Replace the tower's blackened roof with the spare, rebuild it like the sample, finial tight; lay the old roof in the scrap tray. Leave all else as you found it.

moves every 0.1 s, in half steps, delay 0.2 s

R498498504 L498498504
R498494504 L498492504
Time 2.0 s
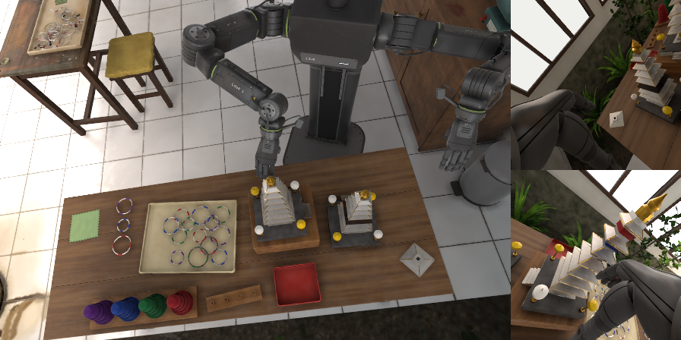C564 R484736368500600500472500404081t513490603i518589604m503590605r489590602l476588586e434677441 L604721365500600500528500596081t513510603i518411604m503410605r489410602l476412586e660706437

R498480504e501482498 L498478504e499480497
R499462502e501464498 L498460504e499460497
R499442502e501446498 L498442504e499444497
R498434504e500440500 L498434504e499436497
R498430504e500438500 L498430504e500434496
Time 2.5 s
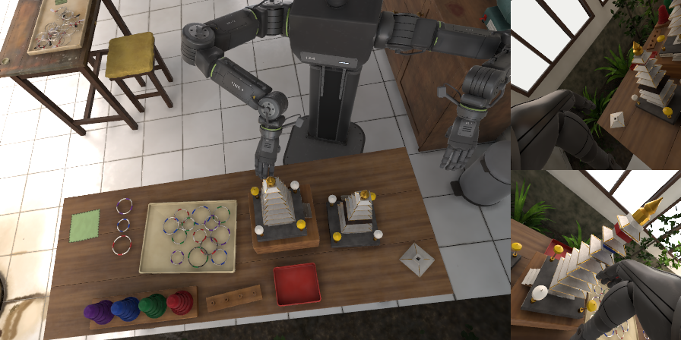C564 R484733368500600500472500404081t513490603i518589604m503590605r489590602l476588586e434675441 L604718365500600500528500596081t513510603i518411604m503410605r489410602l476412586e660704437

R498438504e500440500 L499438502e499436497
R499454502e502450496 L499454502e500446500
R499474502 L499474502
L498488504
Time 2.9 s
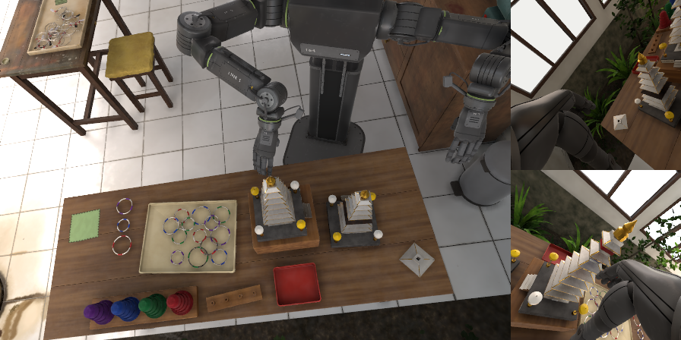C564 R484723368500600500472500404081t513490603i518589604m503590605r489590602l476588586e434665441 L604708366500600500528500596081t513510603i518411604m503410605r489410602l476412586e660694437

hold
hold
R497482505t500501500i500499500m500499500r500499500l500499500
R498466508t500506501i500494501m500493500r500493500l500495503
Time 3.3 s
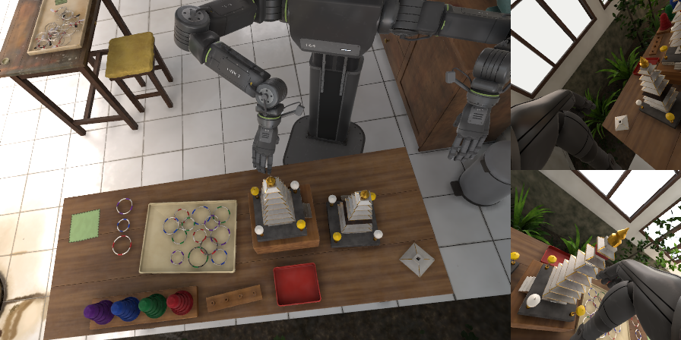C564 R484720368500600500472500404081t513490603i518589604m503590605r489590602l476588586e434661441 L604705365500600500528500596081t513510603i518411604m503410605r489410602l476412586e660690437

R504454526t500511501i500489501m500488500r500488500l500492504e499470517
R509450544t500515501i500486501m500488500r500488500e503452528
R515454564t500513500i500488500m500488500r500488500l501492503e499448535
R519458575t500508500i500494500r500493500l501493502e501444540 L498498504
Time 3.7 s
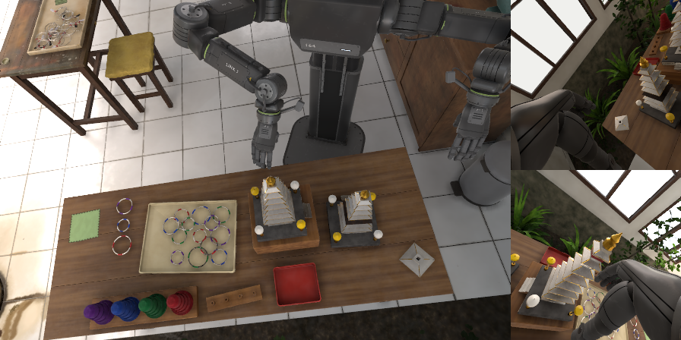C564 R484715370500600500472500404070t513498605i518580605m503581605r489581602l476582589e434660442 L604705365500600500528500596081t513510603i518411604m503410605r489410602l476412586e660690437

R516466567t501514500i500493500m500495500r500493500l500492502e505448537
R512472552t500503500i500499500r500498500l500496501e506458529
R505484531t500505500i500497500m500498500r500497500l500496500
R503490517t499497500m500497500
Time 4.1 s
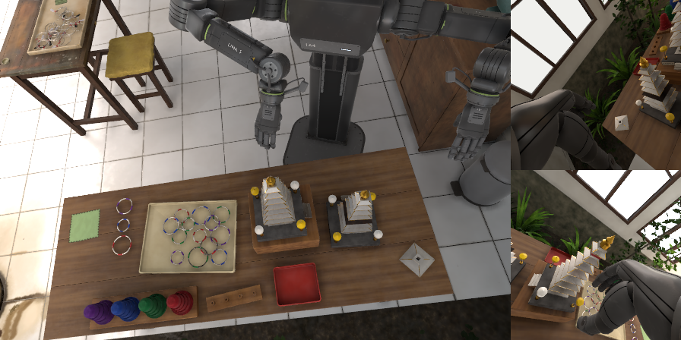C564 R487709379500600499472499404048t513510605i518570606m503571605r490571602l477574592e434651448 L604705366500600500528500596081t513510603i518411604m503410605r489410602l476412586e660690437

hold
R498498504t500498500
hold
hold
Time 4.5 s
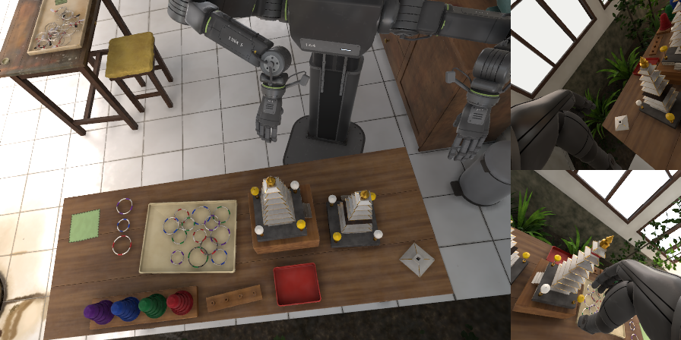C564 R488707383500600500472500404044t512511605i518568606m503568605r490568602l477570592e435648451 L604705365500600500528500596081t513510603i518411604m503410605r489410602l476412586e660690437

hold
hold
R497498505
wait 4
B501503503
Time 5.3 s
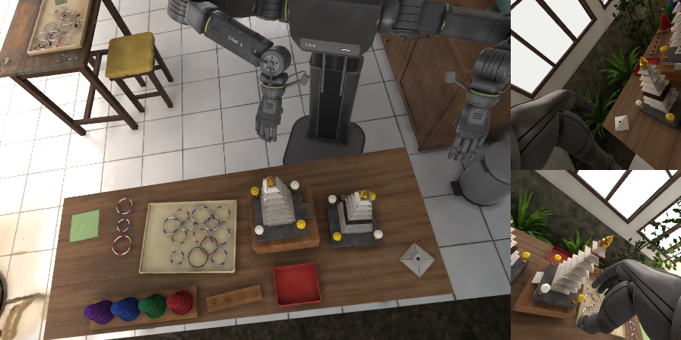C564 R488707383500600500472500404044t513511605i518568606m503568605r490568602l477570592e435648451 L604705365500600500528500596081t513510603i518411604m503410605r489410602l476412586e660690437

B503513512
B505526526
B507539539
B509549548
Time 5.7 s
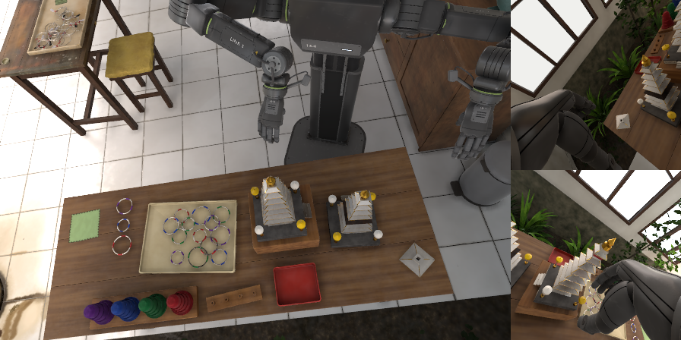C564 R491707381501600500474500404044t513511605i518568606m503568605r490568602l477570592e437648449 L608704366501600500526500596081t513510603i518411604m503410605r489410602l476412586e662690438

B510554552
R505498503 B510554553
B509550549
B508542541
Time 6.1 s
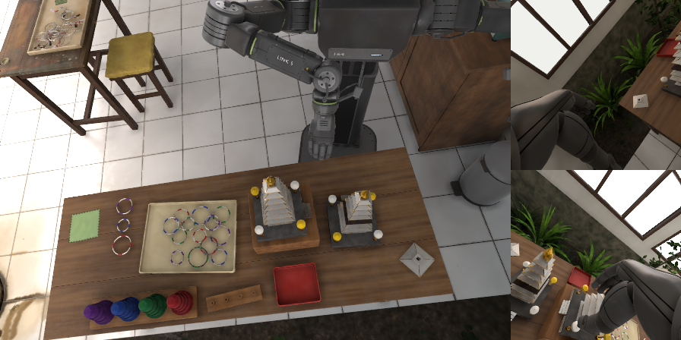C564 R522707367500600500485500401044t513511605i518568606m503568605r490568602l477570592e460647427 L640705366500600500515500599081t513510603i518411604m503410605r489410602l476412586e685690445

B506530530
B503516516
hold
hold
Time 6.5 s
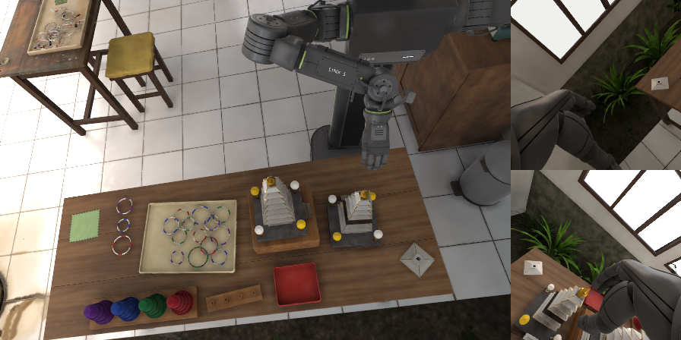C564 R554707359499600500497500400044t513511605i518568606m503568605r490568602l477570592e484648411 L672705371499600500503500600081t513510603i518411604m503410605r489410602l476412586e706690455

hold
hold
hold
hold
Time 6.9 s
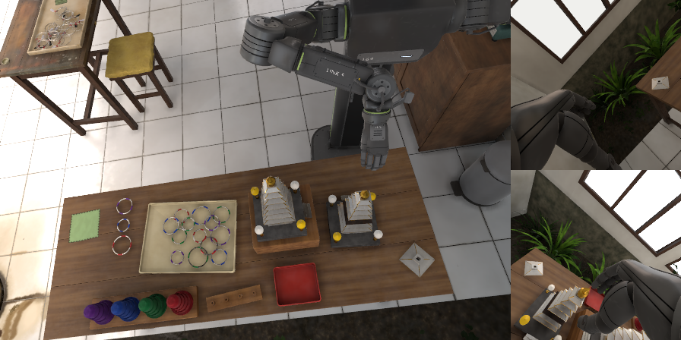C564 R554707358500600500498500400044t513511605i518568606m503568605r490568602l477570592e485648410 L671704372500600500502500600081t513510603i518411604m503410605r489410602l476412586e707690456

hold
hold
hold
hold
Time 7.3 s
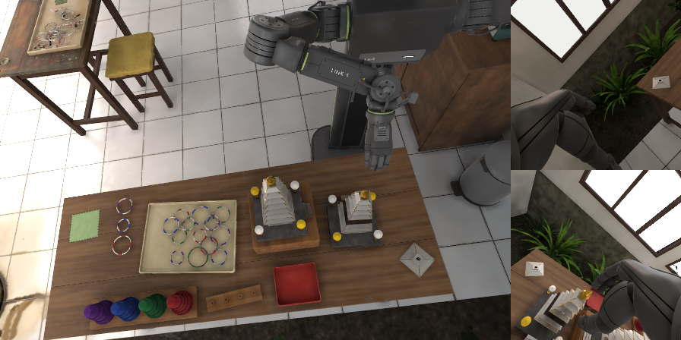C564 R556707358500600500498500400044t513511605i518568606m503568605r490568602l477570592e486648410 L673705372500600500502500600081t513510603i518411604m503410605r489410602l476412586e707690456

hold
hold
hold
Li499500500m500507500r500502500
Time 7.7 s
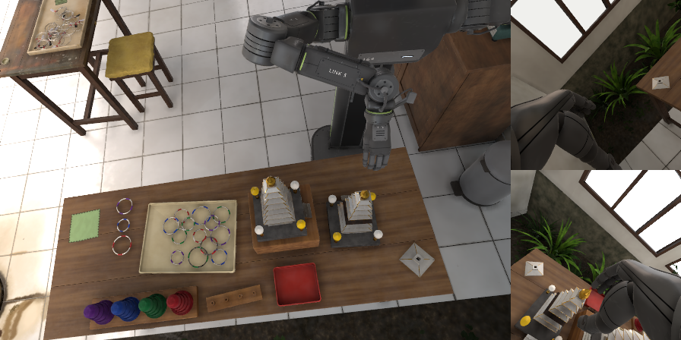C564 R555707358500600500498500400044t513511605i518568606m503568605r490568602l477570592e486648410 L672705372500600500502500600081t513510603i518411604m503410605r489410602l476412586e707690456

Li497500500m500525495r500521501l501508504
Li496500500m501545478r501546487l503534504
Li496500500m502543461r502550465l506552486
Li498500500m500525465r502532455l505543464
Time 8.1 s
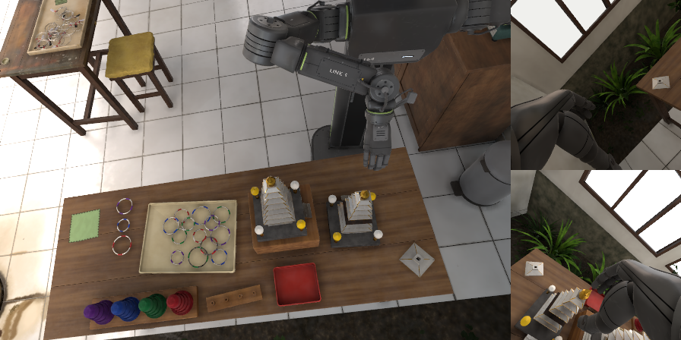C564 R556707358500600500498500400044t513511605i518568606m503568605r490568602l477570592e486648410 L673705372500600500502500600078t513510603i516411604m504428603r489423603l477417588e707690456

Lm501508480l503520463
Lm501501493l500503478
Lr500500496
Ll500499497
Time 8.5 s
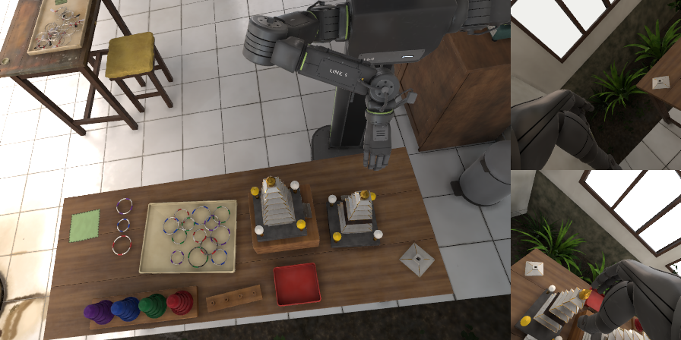C564 R556707358500600500498500400044t513511605i518568606m503568605r490568602l477570592e486648410 L673705372500600500502500600061t513511603i513411604m505463565r492466558l482468555e707690456

Rt500497500i500504500m500501500r500498500 Ll501500498
Rt500490501i501511501m500507501r500486494l501493500
Rt500483500i502516500m501515501r501471480l503477494
Rt500482498i502514499m502518500r502470464l505464474
Ri501511498m502514499r502481464l504473464
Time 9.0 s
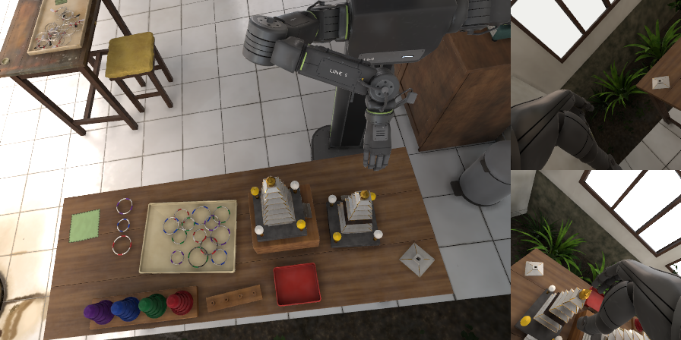C564 R556707358500600500498500400051t512508605i518572606m503570606r490564601l477568592e486648410 L673705372500600500502500600061t513511603i513411604m505463563r492466556l482467550e707690456

Rl501489469
Rl500499483
Rr500500495
Rl501500497
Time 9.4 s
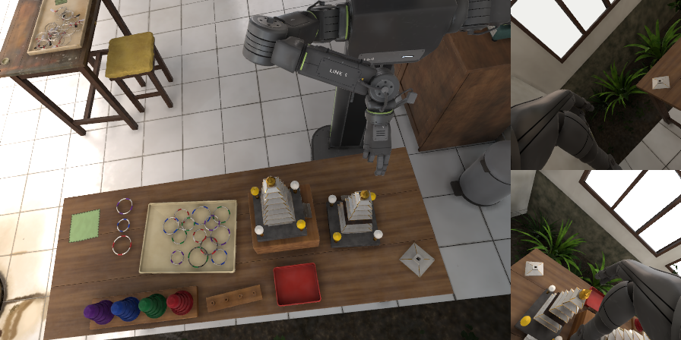C564 R556707358500600500498500400081t512491604i520588605m505588606r492534563l482532561e486648410 L673705372500600500502500600061t513511603i513411604m505463563r492466556l483468550e707690456

L499500502
Rr500500499 L503502503502498505500
L509508504504498511500
L514516504505496518500
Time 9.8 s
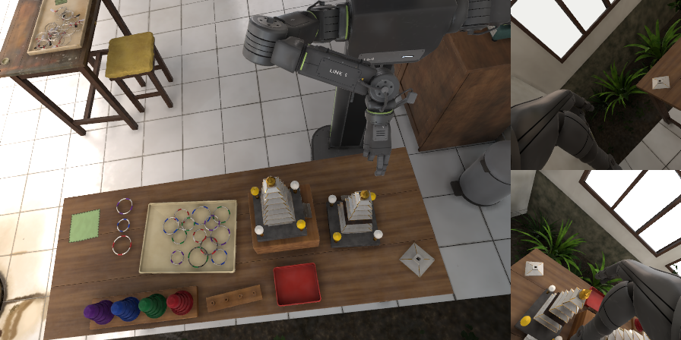C564 R556707358500600500498500400081t512490603i520588605m505589605r492533556l482533550e486648410 L673705372500600500502500600061t513511603i513411604m505463563r492466556l483468550e707690456

L518524504506494525500e498532510
L519532502507494532500e497544507
L516538499508496541500e495556506
L508544493509498548500e492564498
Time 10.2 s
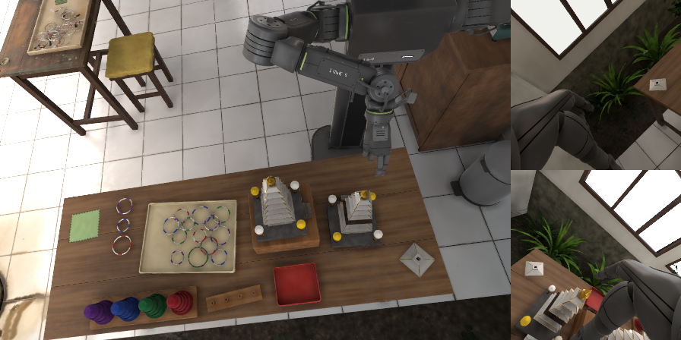C564 R556707358500600500498500400081t512490603i520588605m505589605r492533556l482533550e486648410 L674707372492600503500497600061t513511603i513411604m505463563r492466556l483468550e707692457

L496552485508502554500e488572492
L480556476506504560500e482582481
L461556465505510566500e477582463
L438552452504516568500e470584445
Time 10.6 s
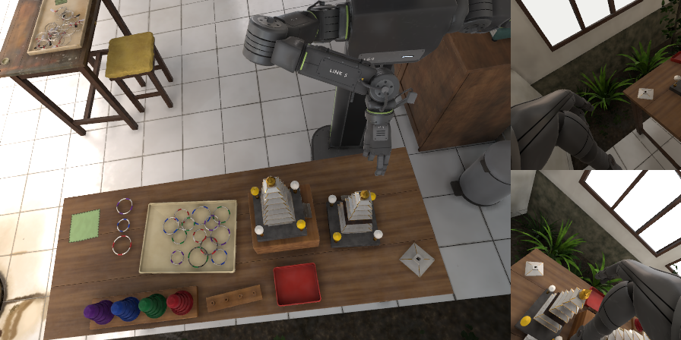C564 R556707358500600500498500400081t512490603i520588605m505589605r492533556l482533550e486648410 L676714371467594508500492600061t513511603i513411604m505463563r492466556l483468550e706702458

L414544438503522570500e464578424
L388534427502528567500e456572405
L364520418501532564500e448560388
L343504415500536557500e441544374
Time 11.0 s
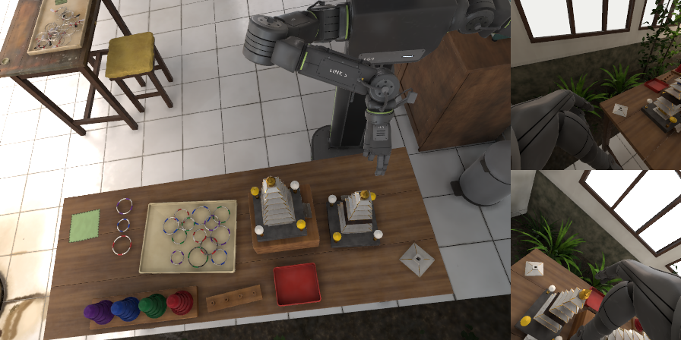C564 R556707358500600500498500400081t512490603i520588605m505589605r492533556l482533550e486648410 L667722365436576515511490599061t513511603i513411604m505463563r492466556l483468550e702715450

L327488416499540550500e435522364
L320476422499542541500e432500361
L316470431497542530500e429478362
L322470442496540518500e429460368
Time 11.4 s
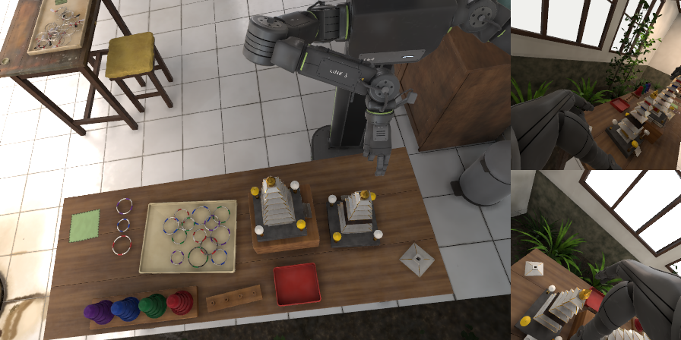C564 R556707358500600500498500400081t512490603i520588605m506589605r492533556l482533550e486647410 L644724352419551530533495594061t513511603i513411604m505463563r492466556l483468550e693724432

L333470452495538506500e428442379
L351472460495532497500e429432390
L370476467492528490500e432424405
L390478471491522487500e437420421
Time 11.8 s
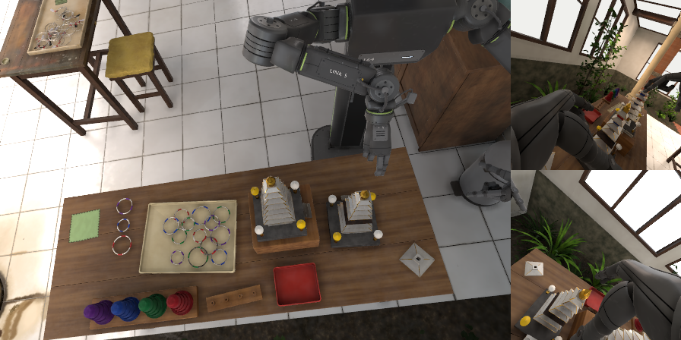C564 R555707358500600500498500400081t512490603i520588605m506589605r492533556l482533550e486647410 L615719342423540549555502584061t513511603i513411604m505463563r492466556l483468550e681719410

L410480476488516483500e446420436
L430480479489512482500e451426449
L447482482489508482500e458434461
L463484485490506484500e465444471
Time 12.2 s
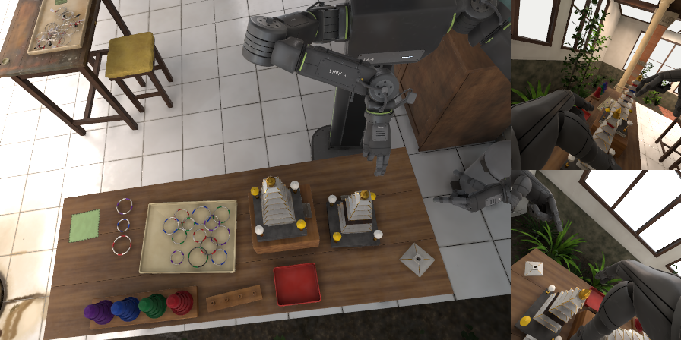C564 R555707358500600500498500400081t512490603i520588605m506589605r492533556l482533550e486647410 L596716337433546558566502575061t513511603i513411604m505463563r492466556l483468550e671706397

L475486488491504487500e472454479
L484490492
hold
hold
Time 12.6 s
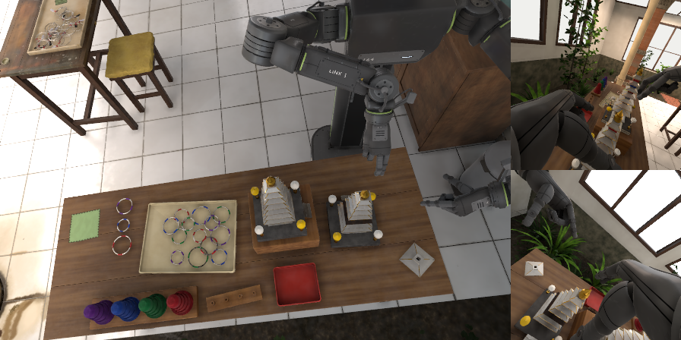C564 R555707358500600500498500400081t512490603i520588605m506589605r492533556l482533550e486647410 L589714334440555558570500572061t513511603i513411604m505463563r492466556l483468550e665697392

L499498502
hold
hold
hold
hold
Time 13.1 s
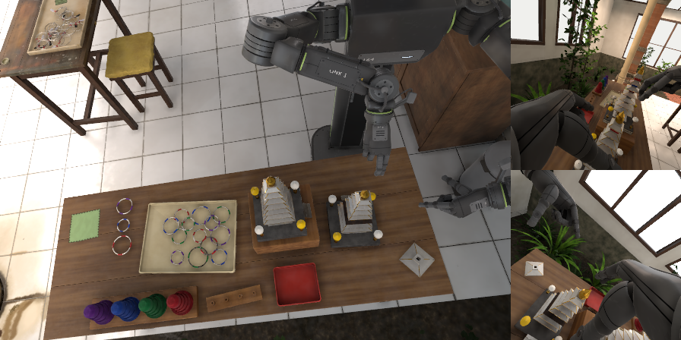C564 R555707358500600500498500400081t512490603i520588605m506589605r492533556l482533550e486647410 L588713333441557557570500571061t513511603i513411604m505463563r492466556l483468550e664695391

hold
L499498506
L499496506
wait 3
R492500479500512500500t500505502i500498501m500499500 L474512504t500498500i500502500
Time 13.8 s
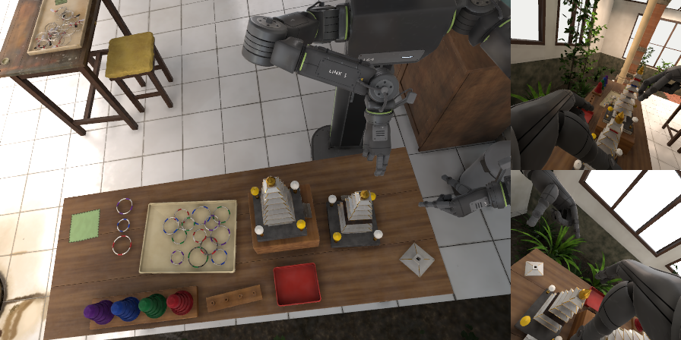C564 R555707358500600500498500400081t512490603i520588605m506589605r492533556l482533550e486647410 L588713334441557557570500571061t513511603i513411604m505463563r492466556l483468550e664695391

R485500456500524500500t500512502i500493501m500493500 L446524502t500493501i500507501
R477502435500538500500t500516501i500488501m500489500e539488483 L410540498t500488501i500512501
R473502424500544500500i500489500m500489500e548484482 L387550492t500485501i500515501
R474500428498542499500t500508499i501491499m500488499e548486482 L374554492498500499500t500487500i500514500
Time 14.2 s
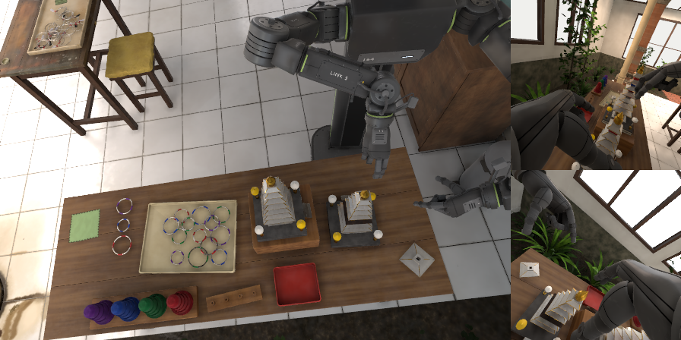C564 R555707356500600500493500400079t513494605i519585606m505587605r492533556l482533550e487648409 L585714334441557558570500571056t513508604i513415605m505463563r492466556l483468550e663696390

R477498439497534501500t500509500i501490500m500488500 L376556496t500495500i500506500m500500499
R484498462497522501500t500508500i500489500m500488500 L398548506t501476497i501523497m500501497r500500498l500499499
Ri500495500m500495500 L427538515t500498500i500502500m500501500r500500499l500499500
Rt500504500i500495500m500495500 L459524517t501478496i502520496m500500499r500500499l500500499
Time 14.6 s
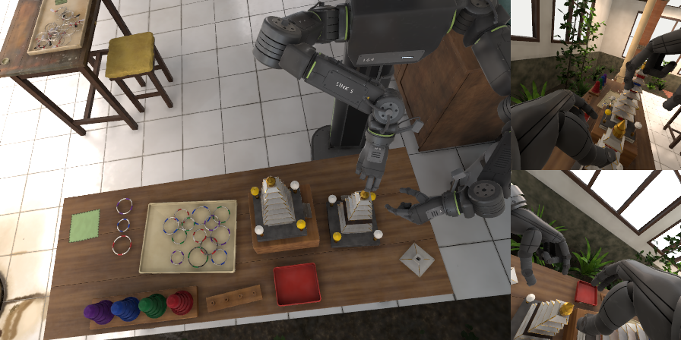C564 R550708344500600501471501404050t513509604i520571605m505571605r492533556l482533550e494646406 L567723333442557558570500571033t513493604i513431605m505463563r492466556l483468550e650700386

Rt500504499i500497499r500500499 Lt499508501i499490501m500500501r500500501l500500501
Rt502522495i499488498m500489497r500500498l500500498 Li499491501
Rt500505499i500497499m500497499r500500499l500500499
Rt500495501i500502501m500502501l500500501 Lt500505500
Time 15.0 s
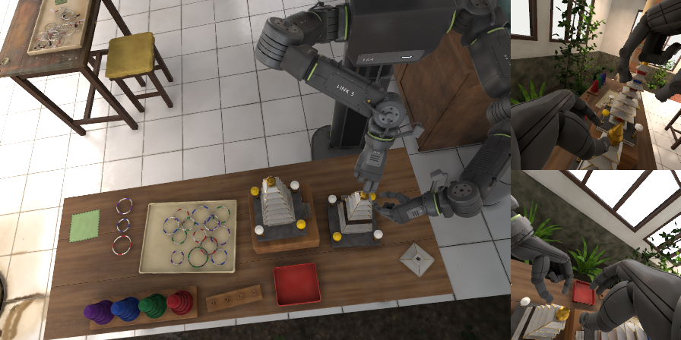C564 R549707341500600500466500406033t513517604i520562605m505563605r492533556l482533550e495646405 L557728334442558557570500571016t513481604i514441605m506464562r492466555l482467550e644702385

Rr500500501l500500501
hold
R501498503i500501500
R503498503
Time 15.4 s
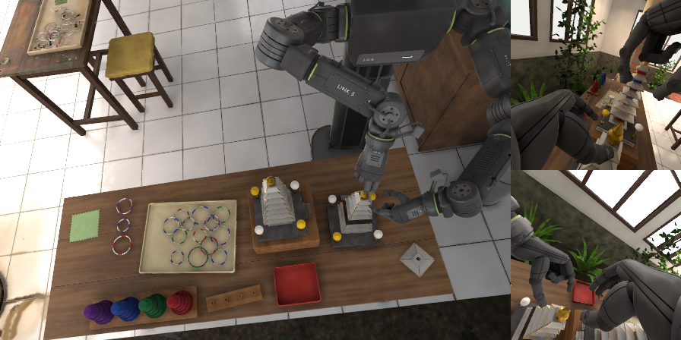C564 R549708341500600500467500406032t513517604i520562606m505562605r492533555l482533550e495646405 L557728334442558557570500571028t512489605i513433606m506464562r492466556l482467550e644702385

hold
hold
hold
hold
hold
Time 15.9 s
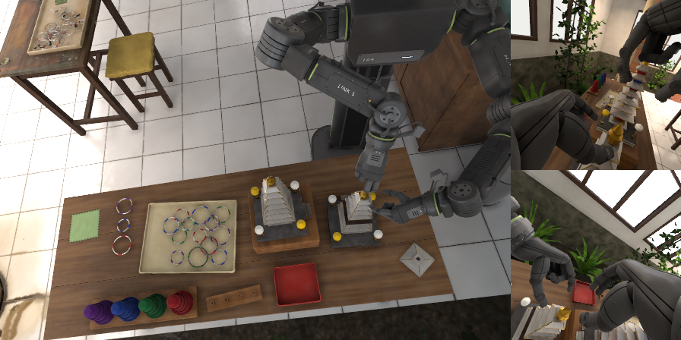C564 R550707341500600500467500406034t513516605i520562605m505563606r492533556l482533550e495646405 L557728334442558557570500571028t512489605i513433606m506464562r492466556l482467550e644702385

Le491514500
Le488526503
L498500504e484536506
Le485528504
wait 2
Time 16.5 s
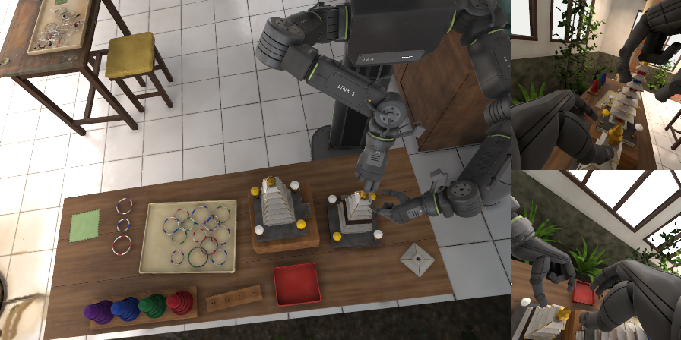C564 R550707341500600500467500406034t513516605i520562605m505563606r492533556l482533550e495646405 L557728334442558557570500571028t512489605i513433606m506464562r492466556l482467550e644705386

hold
L503498503
hold
hold
L486512516500498500500
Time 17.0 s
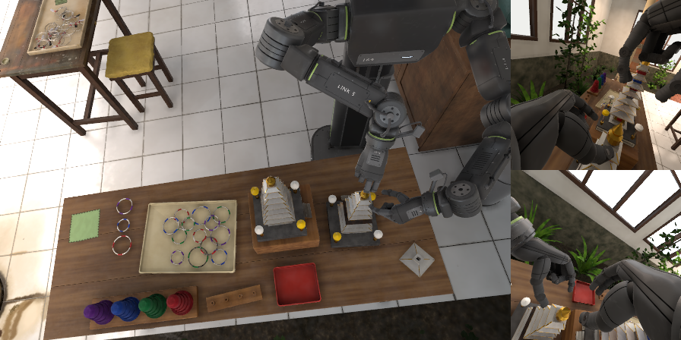C564 R550708341500600500467500406034t513516605i520562605m505563606r492533556l482533550e495646405 L557728334442558557570500571028t512489605i513433606m506464562r492466556l482467550e643707386

L473526530
L463534538500496500500
L465532537t500496500i500503500
L475522526t500490500i500509500
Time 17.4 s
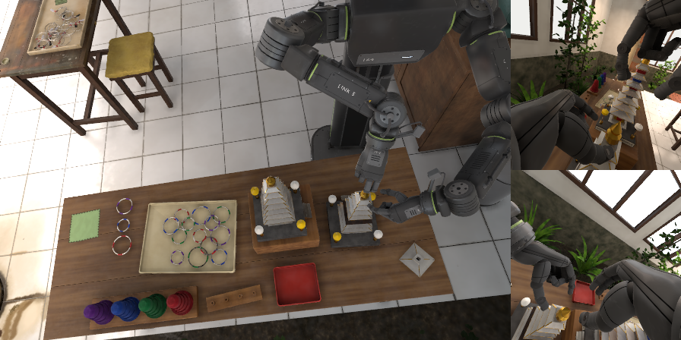C564 R550708341500600500467500406034t513516605i520562605m505563606r492533556l482533550e495646405 L555730336441558557570500572028t512489605i513433606m506464562r492466556l482467550e643709387

L486512516t500487500i500512500
Lt500488500i500513500
Lt500496500i500505500
Lt501490496i502514495m500500499r500500499l500500499
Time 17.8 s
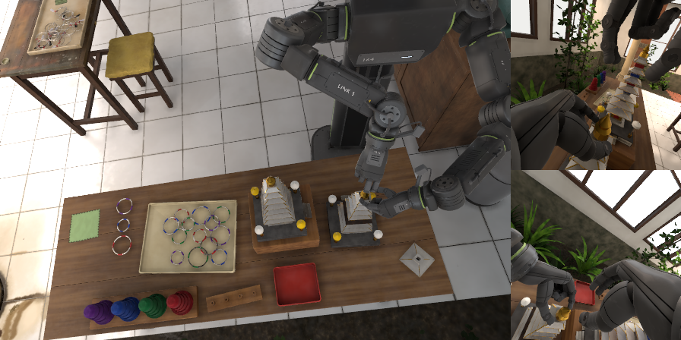C564 R550707341500600500467500406034t513516605i520562605m505563606r492533556l482533550e495646405 L551734340441558556569500573016t512481605i513440606m506464562r492466556l482467550e644712388

Lt504471486i506531484m500500498r500500497l500500498
R501498503 Lt507458472i510543469m500500497
Lt507457471i510543468m500500497l501500498
Lt507456470i510544467m500500497r500500498l501500498
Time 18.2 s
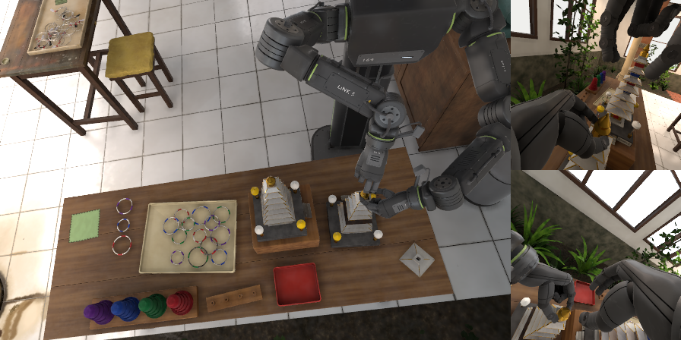C564 R549708341500600500467500406034t513516605i520562605m505563606r492533556l482533550e495646405 L550734340441558556569500573008t513475604i513445605m506464561r492466554l482467549e643712388

Lt507458471i511545467m500500497r500500498
Lt507459472i511547467r500500498l500500498
Lt507460473m500500497r500500498l500500498
L500498500500496500500
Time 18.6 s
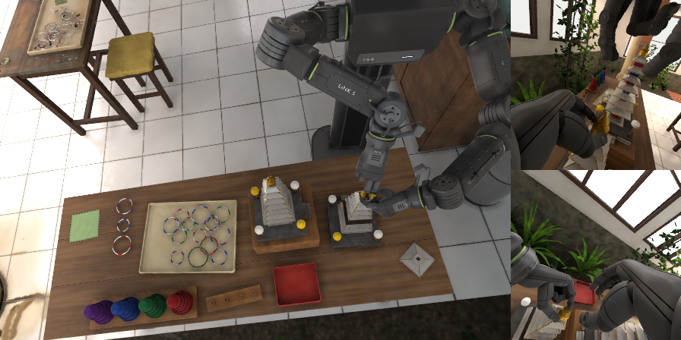C564 R550707341500600500467500406034t513516605i520562605m505563606r492533556l482533550e495646405 L551734341441558556569500573006t513472603i513442604m506463557r492466552l483467547e644712388

L502498501500488500500m500500498r500500498l500499498
L501498503500480500500
L501496503500472500500m500499498r500499498
L503496503500466500500
L503498503500460500500
